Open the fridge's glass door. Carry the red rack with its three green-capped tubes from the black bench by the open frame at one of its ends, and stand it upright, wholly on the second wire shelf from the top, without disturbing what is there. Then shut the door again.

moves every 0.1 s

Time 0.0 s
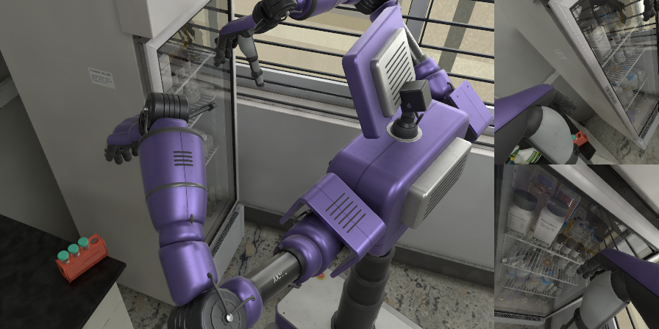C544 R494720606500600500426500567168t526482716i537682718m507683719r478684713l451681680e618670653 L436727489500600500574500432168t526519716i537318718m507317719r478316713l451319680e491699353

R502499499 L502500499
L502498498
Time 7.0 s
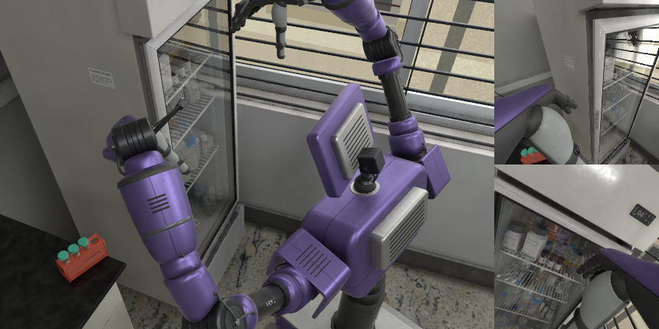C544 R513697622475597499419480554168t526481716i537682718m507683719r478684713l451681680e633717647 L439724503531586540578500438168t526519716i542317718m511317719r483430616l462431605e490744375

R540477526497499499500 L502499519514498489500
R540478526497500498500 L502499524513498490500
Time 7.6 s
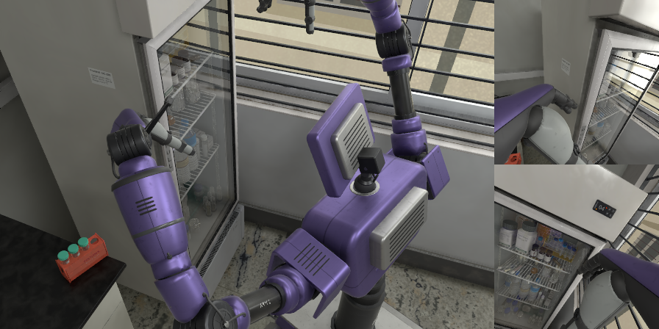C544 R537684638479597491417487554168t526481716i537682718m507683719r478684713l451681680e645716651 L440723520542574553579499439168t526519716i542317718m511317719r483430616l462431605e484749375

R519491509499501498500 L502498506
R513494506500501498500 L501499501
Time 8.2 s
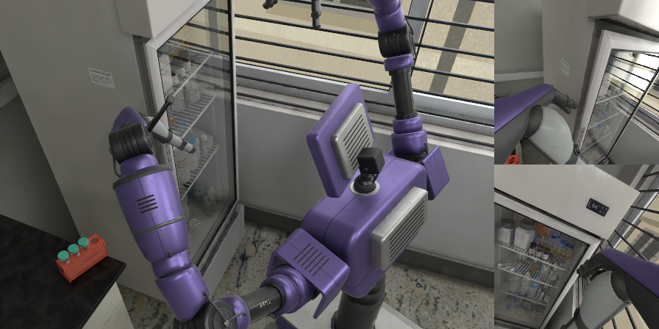C544 R541682641480598490417489554168t526481716i537682718m507683719r478684713l451681680e647715650 L439723521541573554580500440168t526519716i542317718m511317719r483430616l462431605e484748376

hold
R503499498 L503498498
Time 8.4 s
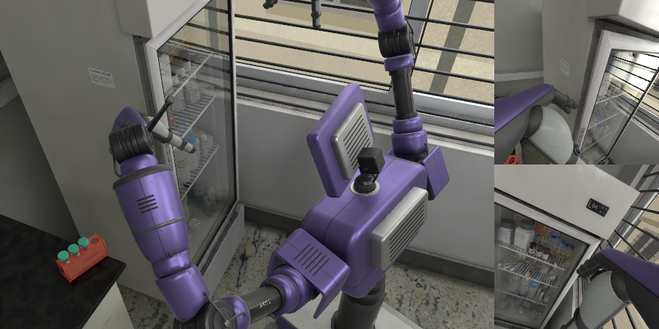C544 R542682641480598491417489554168t526481716i537682718m507683719r478684713l451681680e647715650 L440723521541573554580500440168t526519716i542317718m511317719r483430616l462431605e484748376

hold
hold
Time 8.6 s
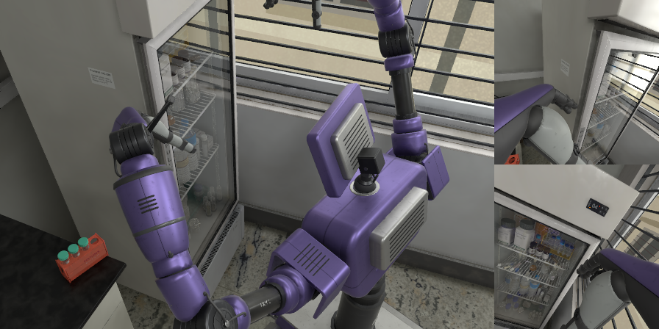C544 R542682641480598491417488554168t526481716i537682718m507683719r478684713l451681680e647715650 L440723521541573554580500440168t526519716i542317718m511317719r483430616l462431605e484748376

hold
hold
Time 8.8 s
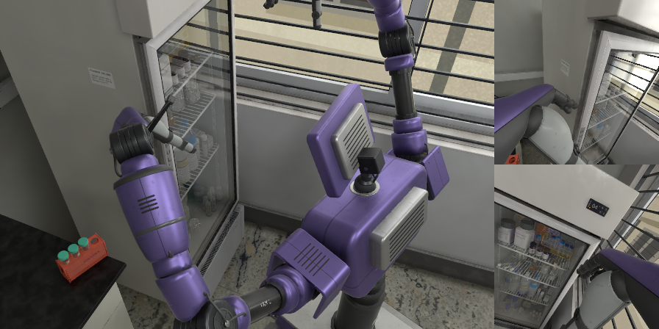C544 R542682641480598491417488554168t526481716i537682718m507683719r478684713l451681680e647715650 L440723521541573554580500440168t526519716i542317718m511317719r483430616l462431605e484748376

L505499506
L509498513
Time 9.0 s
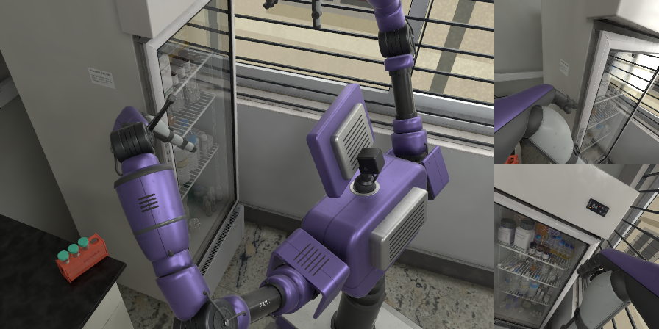C544 R542682640480598491417489554168t526481716i537682718m507683719r478684713l451681680e647715650 L441723523541573554580500440168t526519716i542317718m511317719r483430616l462431605e484748376

R502499499 L510498516
L508498513
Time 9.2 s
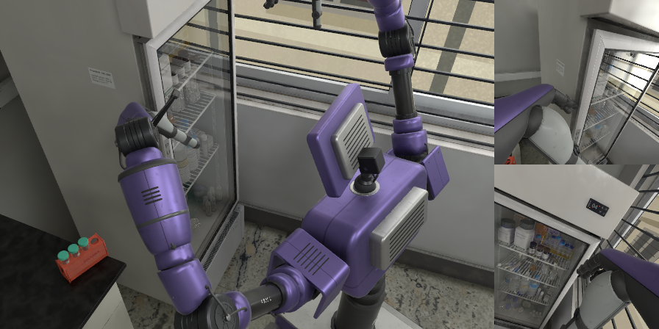C544 R542682641480598491417489554168t526481716i537682718m507683719r478684713l451681680e647715650 L443723527541574554580500440168t526519716i542317718m511317719r483430616l462431605e485745378

L506499509
L505499506
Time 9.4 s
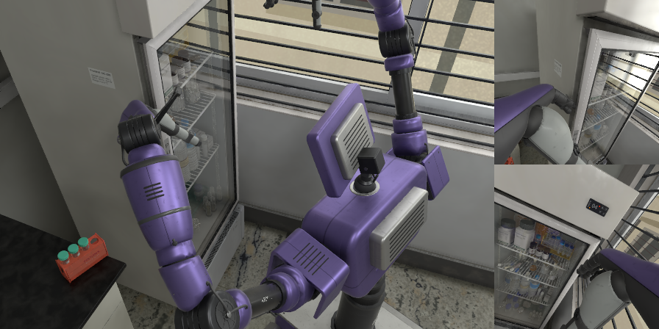C544 R542682641480598491417489554168t526481716i537682718m507683719r478684713l451681680e647715650 L444723529541574554580500440168t526519716i541317718m511317719r483430616l462431605e485744379

L508499501501500500500
L513499497
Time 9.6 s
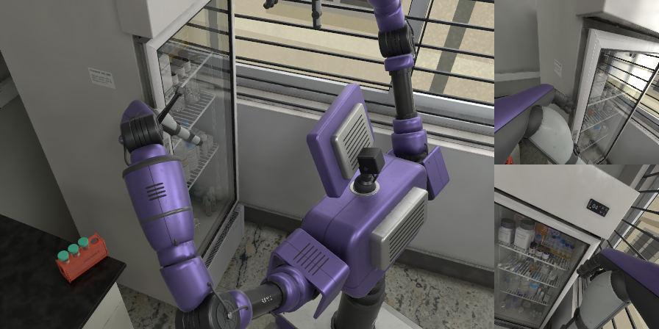C544 R542682641481598491417489554168t526481716i537682718m507683719r478684713l451681680e647715650 L445723529540574555581500441168t526519716i540315718m511317719r483430616l462431605e486744378

L520499493500502501500i502502501
L526498489499504501500i503504502
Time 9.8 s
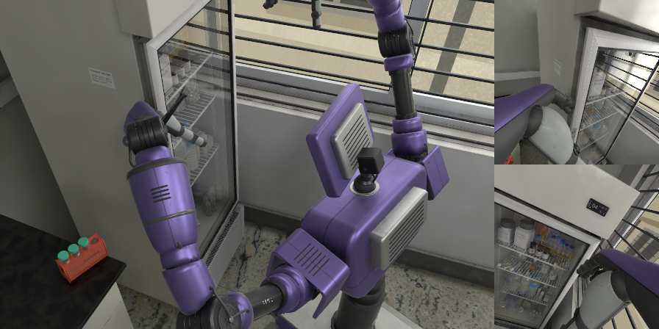C544 R541682641481598491417489554168t526481716i537682718m507683719r478684713l451681680e647715650 L448723528540574554581500441168t526519716i540306714m511317719r483430616l462431605e487745377

L532496485498506502500i503510504
L539495483498508503500i503518507
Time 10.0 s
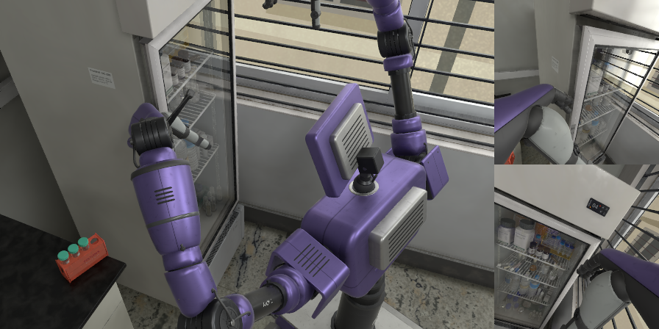C544 R541682641481598490417489554168t526481716i537682718m507683719r478684713l451681680e647715650 L453723525541575552579499439168t526519716i540298710m511317719r483430616l462431605e488746375

L543493481498510504500i503528511
L544495481497512504500i505525509
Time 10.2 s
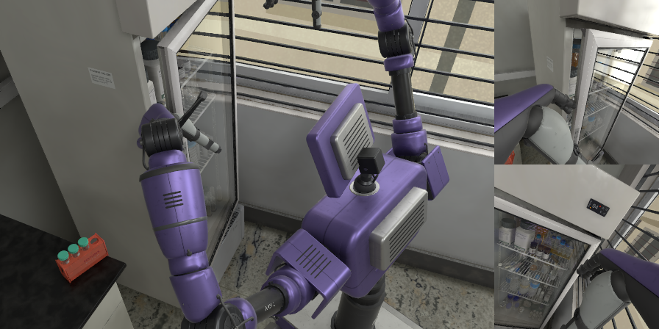C544 R542682640481598490417489554168t526481716i537682718m507683719r478684713l451681680e647715649 L462722520541576549576500435168t526519716i541322720m511317719r483430616l462431605e489747373

L537500483497514504500i504515505
L528503484497515503500i502506502
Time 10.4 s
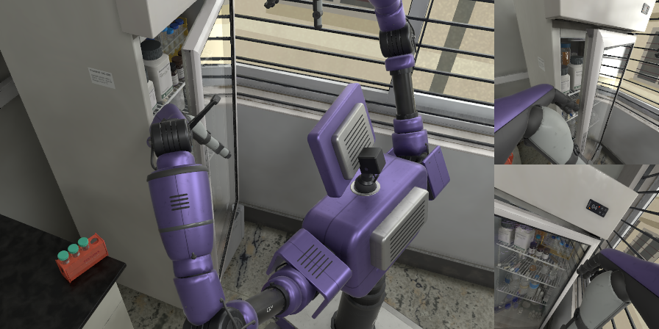C544 R542682641480598491417488555168t526481716i537682718m507683719r478684713l451681680e647715650 L470723517543579544570502429168t526519716i544328722m511317719r483430616l462431605e489748372

L520505483497516502500i500497500
L513504485497516501500i498490497
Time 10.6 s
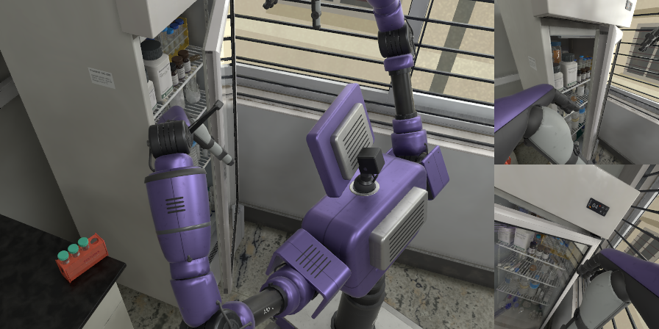C544 R542682641481598490417489554168t526481716i537682718m507683719r478684713l451681680e647715650 L474724514545581538562502422168t526519716i543328722m511317719r483430616l462431605e488750372

L498506491498516500500i498489497
L484509498498516500500i499491497
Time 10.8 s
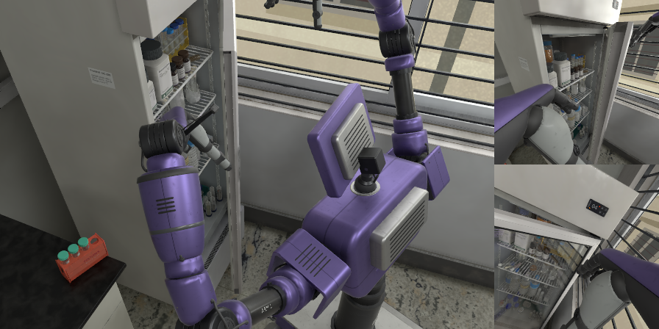C544 R543682640480598491417488554168t526481716i537682718m507683719r478684713l451681680e647715650 L473725512548582531553501415168t526519716i542320719m511317719r483430616l462431605e485750373

L477512504499515499500
L479512507499513499500
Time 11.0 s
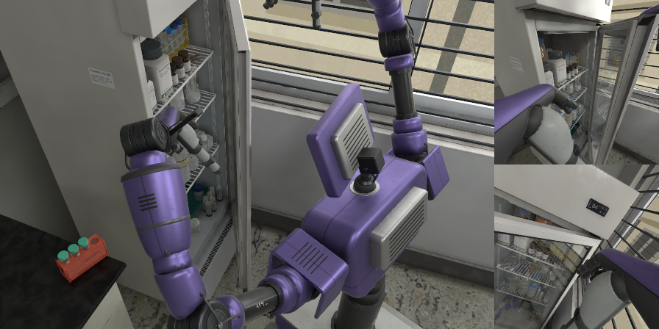C544 R542682641480598491417488554168t526481716i537682718m507683719r478684713l451681680e647715650 L467728513551582525544500410168t526519716i542318718m511317719r483430616l462431605e480750377

L493514512500511499500
L509515519501509499500e478502524
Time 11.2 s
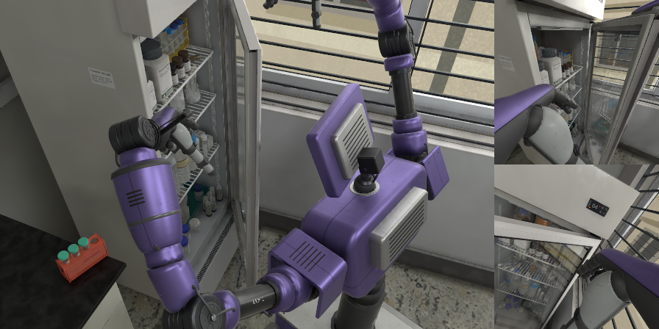C544 R542682641480598490417489554168t526481716i537682718m507683719r478684713l451681680e647715650 L467731516554582520535500407168t526519716i542318718m511317719r483430616l462431605e477750381

L522517526501507499500e481503521
L528518529501505498500e485500518
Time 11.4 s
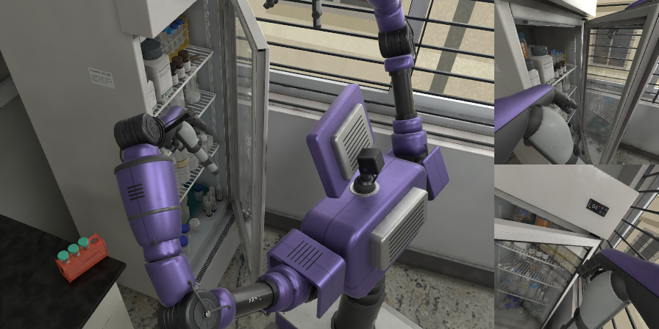C544 R542682641480598491417488554168t526481716i537682718m507683719r478684713l451681680e647715649 L471735522555582517530500405168t526519716i542318718m511317719r483430616l462431605e473751385

L534516527501504498500e483504517
L538515524502503498500e485505514
